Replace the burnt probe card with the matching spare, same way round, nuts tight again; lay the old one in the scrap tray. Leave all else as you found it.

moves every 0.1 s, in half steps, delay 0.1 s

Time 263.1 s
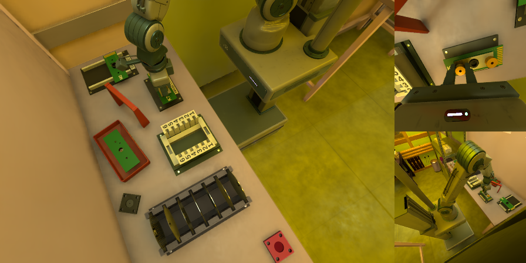C568 R468636343501600500469501595022e508514391

R500500500499612502500
R500498500499614502500
R501498498497614501500
R501498498497614501500
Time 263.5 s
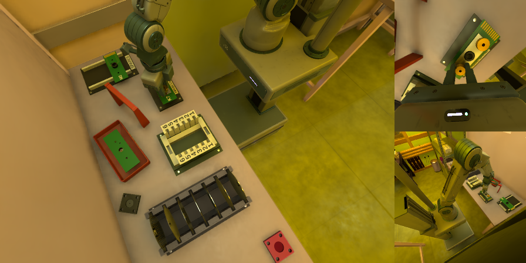C568 R468636343501600500541500591022e512513386

R501498498499614502500
R499498497499614502500
R499498497499616502500
R497498496499616502500
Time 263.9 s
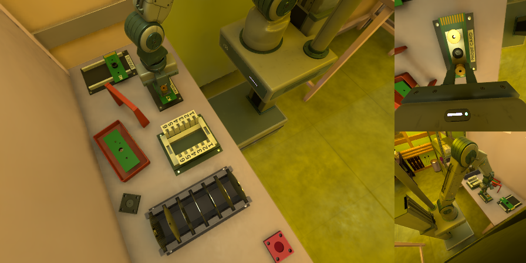C568 R469636343501600500595499532022e515512381

R497498496499614502500
R497498496498614504500
R497496496498616504500
R496496495499616502500e522500471
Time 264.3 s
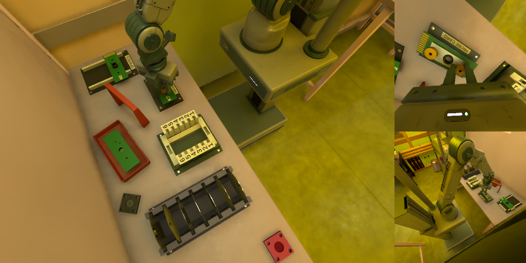C568 R469636343502600500587499451022e518512376

R495496497499614502500
R495496497499614502500
R495496497499616502500
R496496498501616503500
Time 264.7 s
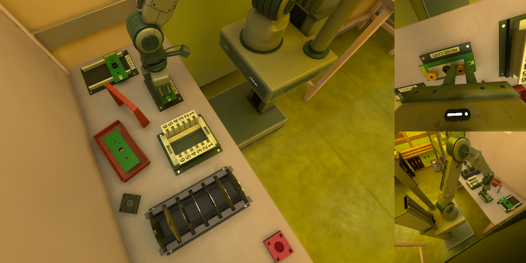C568 R469636343502600500523499403022e522512370

R496496500501614503500
R496496500501614503500
R496496500501614503500
R497496501501616503500
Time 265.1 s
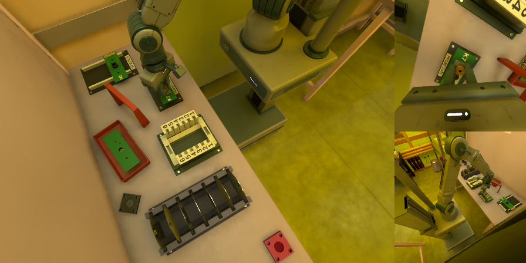C568 R469636343501600500443500418022e525513365

R497496501502616501500
R499496502500614500500
R499496502502614501500e525512461
R501496503502614501500
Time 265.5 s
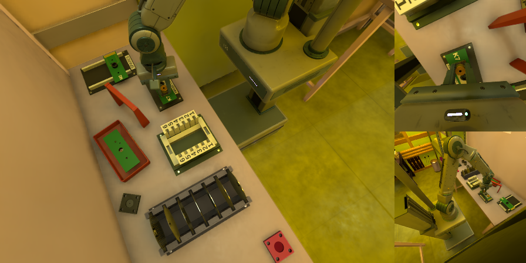C568 R469636342501600499401501487022e529515359

R501496503502616501500
R501496503500608500500
R503496504500568500500
R504496502502526501500
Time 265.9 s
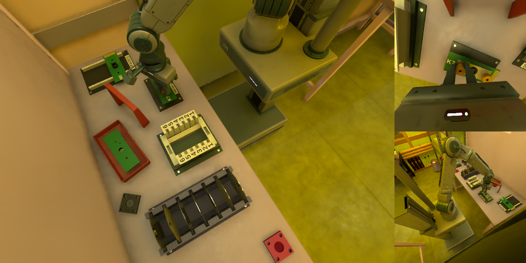C568 R468636342501600499423501563022e533519351

hold
hold
R504496502500452500511
R504496502500406500500
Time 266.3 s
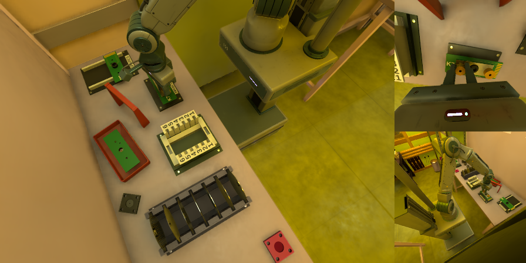C568 R468636342500600500431501572022e534519350

R501496503500384500500
R499500502503384499500
R498500499502384501500
R500500500500386500500
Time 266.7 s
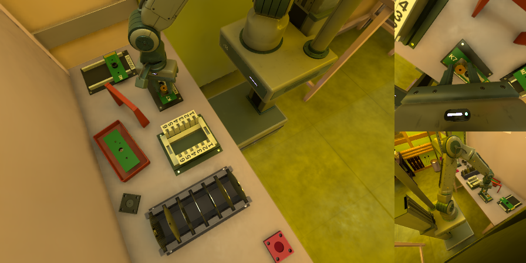C568 R468636343501600500400501507033e531516357

R500500500500386500500
R500500500501386498500
R500500500501386498500
R499500502500386500500
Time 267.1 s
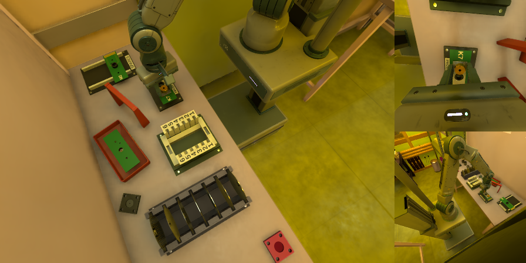C568 R469636343501600500428500431033e527514364

R499500502500384500500
R500498500500384500500
R500498500501386498500
R500500500501386498500
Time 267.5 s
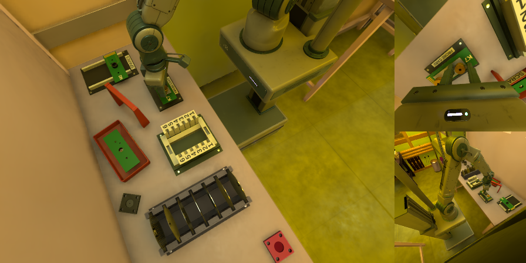C568 R468636343500600500503500400033e523512370

R500500500500386500500
R500500500500386500500
R500500500500386500500
R500500500500386500500
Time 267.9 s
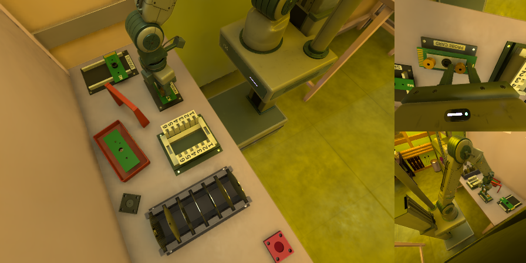C568 R469636343501600500576499435033e519512375

R499500502502386501500
R499500502502384501500e487502516
R500500500501384498500
R500500500501386498500
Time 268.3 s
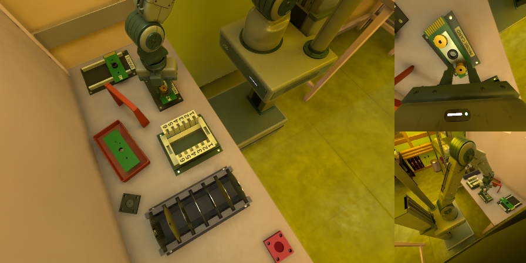C568 R468636343500600500599500513033e516512380

R499500502500386500500
R500502500500386500500
R500502500503386499500
R500500500503386499500
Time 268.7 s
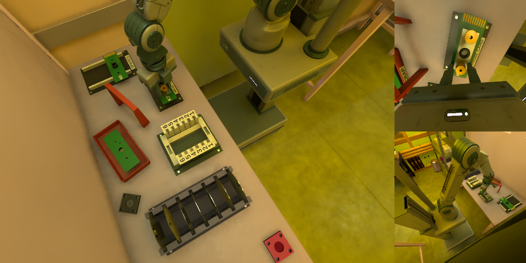C568 R469636343501600499557500582033e513512385

R500500500500386500500
R500500500500392500467
R500500500500428500500
R500500500500468500500
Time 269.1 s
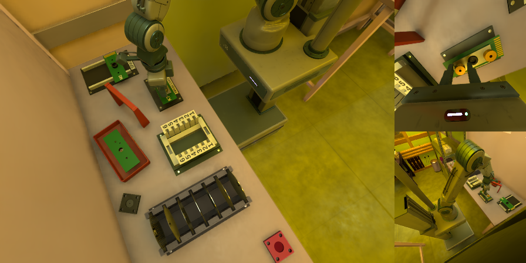C568 R469636343500600500480500598027e509514390

R499500502500494500500
R499500502500512500500
R499500502500552500500
R500500500500592500500
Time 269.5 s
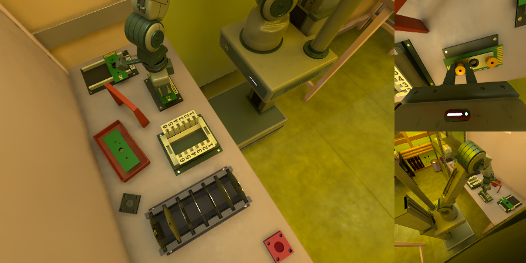C568 R469636343501600499469501595022e508514391

R500500500500612500500
R500500500499616502500
R500498500499614502500
R498498499499614502500
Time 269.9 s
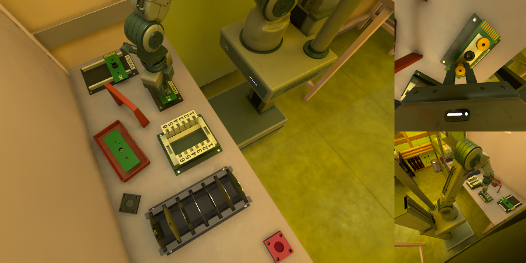C568 R469636343501600500541500591022e511513386

R499498497497614501500
R499498497497616501500
R499498497499616502500
R499498497499614502500
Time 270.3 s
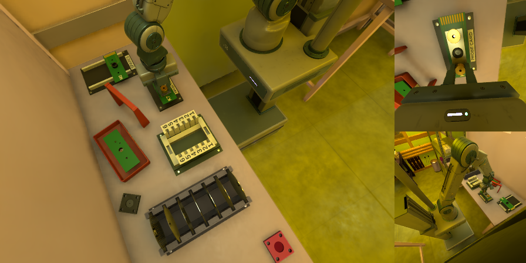C568 R469636343501600500595499531022e515512381

R497498496499614502500e522498471
R497498496499614502500
R496498498499616502500
R496498498499616502500
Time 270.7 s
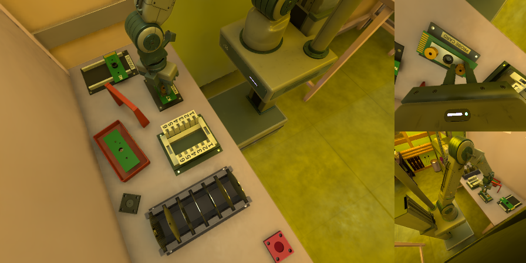C568 R469636343502600500587498451022e519512376

R496496498501614503500
R496496498501614503500
R496496498501616503500
R496496498501616503500
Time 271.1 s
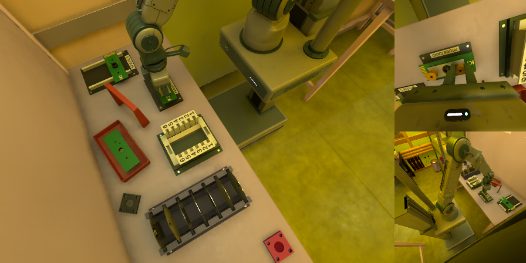C568 R469636343502600500523499403022e522512371

R496496500501614503500
R496496500501614503500
R497496501501614503500
R497496501501616503500e525508463
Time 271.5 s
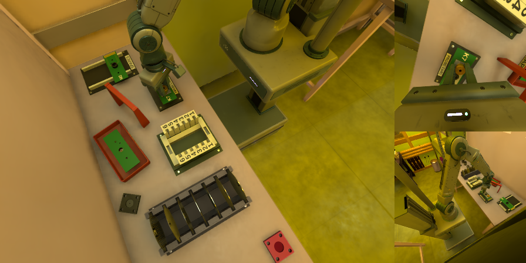C568 R469636343502600499443500418022e525513365

R497496501502616501500
R499496502502614501500
R499496502502614501500
R499496502502616501500
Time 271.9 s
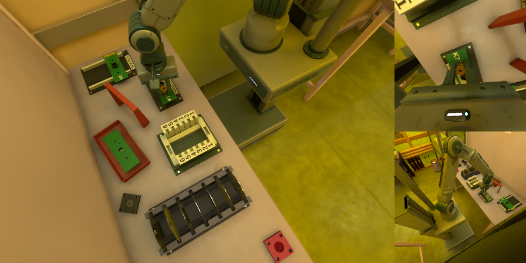C568 R469636342501600499401501487022e529515358

R501496503502616501500
R502496501502606501500
R502496501500568500500
hold
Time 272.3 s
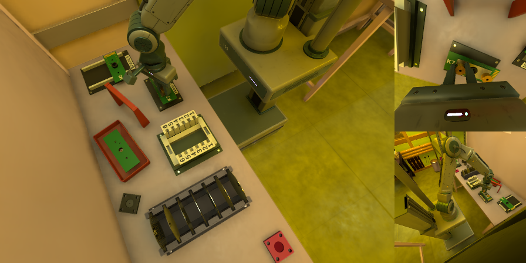C568 R468636343501600499423501563022e534518351

hold
R502496501500500500500
hold
R502496501500492500511
R502496501500454500500
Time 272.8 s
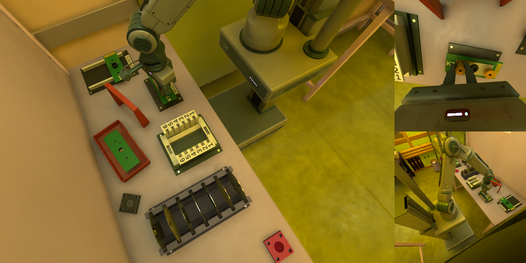C568 R468636343501600499431501572022e534519350

R502496501500412500500
R499500502500388500500
R499500502500384500500
R500500500500386500500
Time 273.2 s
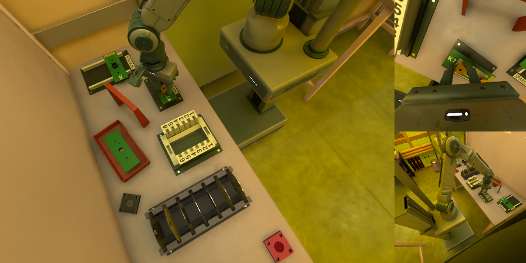C568 R468636343501600499404501527033e531516355

R500500500500386500500
R500500500500386500500
R500500500500386500500
R500498500500386500500
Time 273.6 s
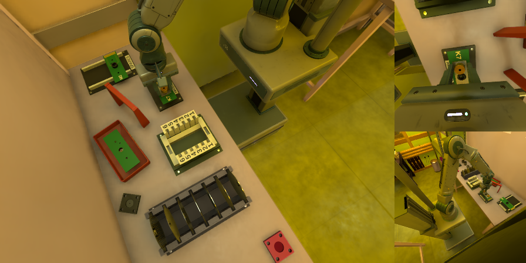C568 R468636343501600499415500447033e527514362

R499498502500384500500
R499500502500384500500
R500500500502386501500
R500500500502386501500
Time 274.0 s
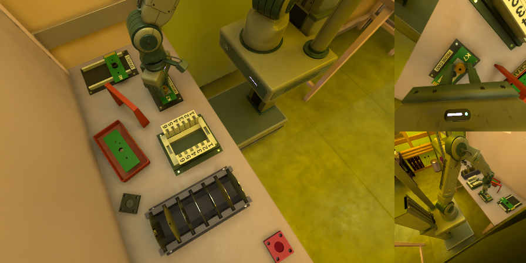C568 R468636343501600499483500402033e523512368

R500500500501386498500
R500500500501386498500
R500500500500386500500
R500500500500386500500
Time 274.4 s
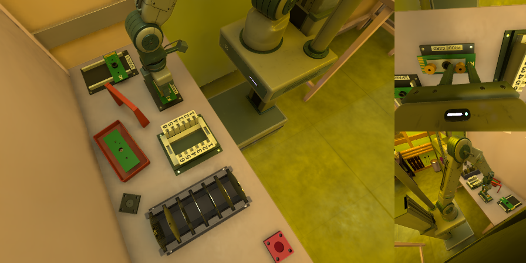C568 R468636343501600500561499421033e520512374

R499500502500386500500
R497500501500386500500
R500500500502384501500
R500500500502384501500
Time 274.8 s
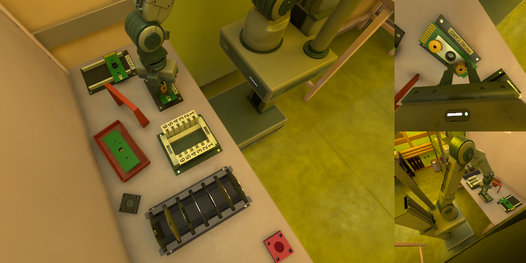C568 R468636343501600499600499491033e517512379

R500500500501386498500e486502517
R500500500501386498500
R500502500501386498500
R502502501502386501500
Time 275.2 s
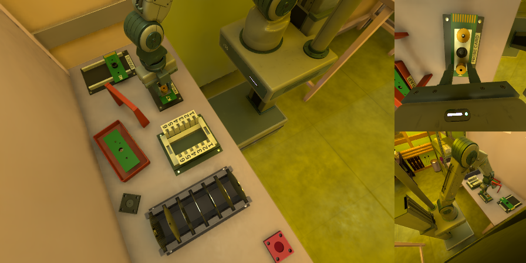C568 R468636343501600500573500568033e514512383

R499500502500386500500
R500500500500386500500
R498500499501392498467
R500500500501428498500
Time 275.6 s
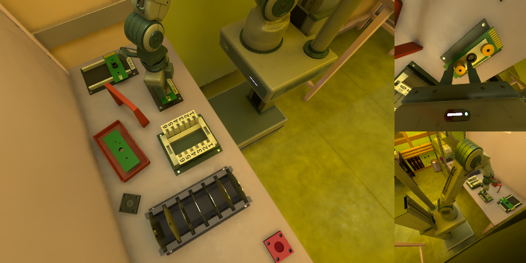C568 R468636343501600500499500600033e510513389

R500500500500468500500
R500500500500494500500
R500500500500512500500
R502500501499552502500
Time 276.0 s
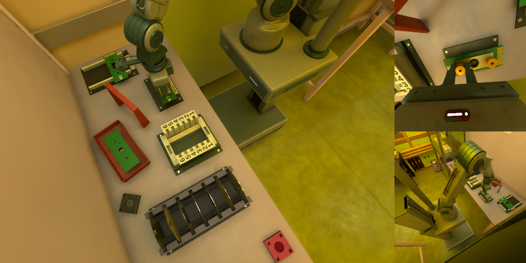C568 R468636343501600500466501594022e508514391

R502500501499592502500
R502500501499612502500
R500498500500616500500
R501498498500614500500
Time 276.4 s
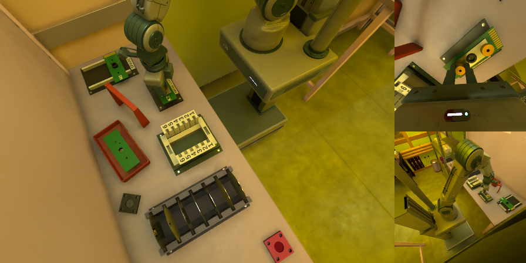C568 R468636343501600500521500598022e510513387

R501498498499614502500
R501498498499616502500
R499498497499616502500
R499498497499614502500
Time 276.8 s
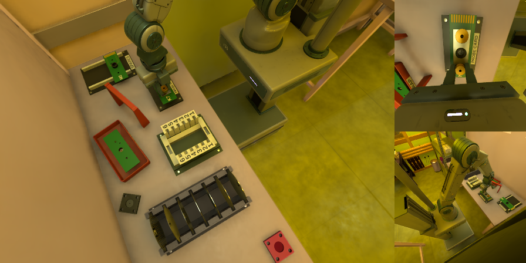C568 R469636343501600500586499550022e514512382

R497498496499614502500
R497498496499616502500
R497498496498616504500
R497498496498616504500e522500471
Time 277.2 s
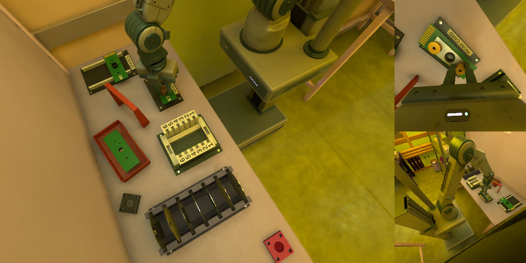C568 R469636343502600500595498470022e517512377

R496496495499614502500
R496496495499614502500
R495496497499616502500
R495496497501616503500
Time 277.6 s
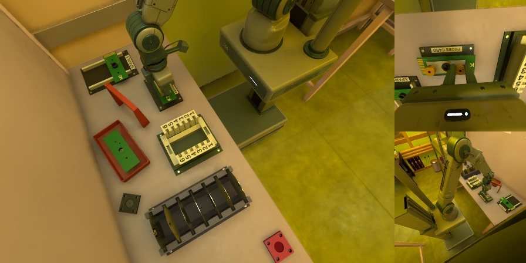C568 R469636343502600500542499409022e521512372

R495496497501614503500
R496496500501614503500
R496496500501616503500
R496496500501616503500
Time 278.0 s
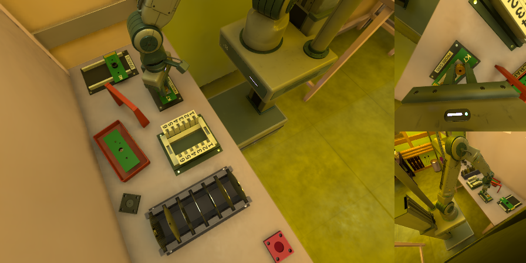C568 R469636343502600500462500408022e524513367

R497496501501616503500
R496496503502616501500
R498496504502614501500e525512461
R498496504502614501500
